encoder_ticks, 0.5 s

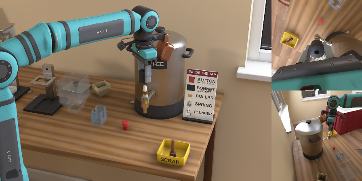R joints 48 -4 96 0 88 11, 433 -414 1034, 0 0 -100, 86 51 0, 42. Base. Camera -1035 -530 1731, 89 9 -46, 9 -100 -2
2594,2004,3141,2046,3046,2174,42,0,0,2048

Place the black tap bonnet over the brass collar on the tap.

2595,2006,3151,2047,3034,2174,32,0,0,2048
